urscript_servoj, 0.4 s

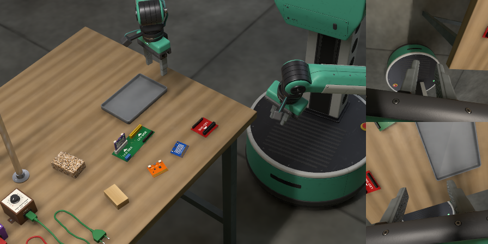R joints 108 53 -99 91 -79 95 -123, 624 -344 157, 0 0 -100, -32 -95 0, 63. L joints 91 28 -79 82 -76 94 -130, 636 84 136, -14 -24 -96, -10 -96 25, 26. Torso joints 495. Camera 1812 534 1427, -58 -39 -72, -50 86 -6
servoj([1.8874, 0.9171, -1.7330, 1.5914, -1.3804, 1.6556, -2.1439]) # right
rq_move(108) # right
servoj([1.5902, 0.4842, -1.3801, 1.4367, -1.3314, 1.6465, -2.2706]) # left
rq_move(196) # left
set_torso([0.495])

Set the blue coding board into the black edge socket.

servoj([1.8551, 0.7429, -1.7694, 1.4239, -1.3686, 1.5975, -1.8484]) # right
servoj([1.5268, 0.4845, -1.2764, 1.3652, -1.1782, 1.6331, -2.4238]) # left
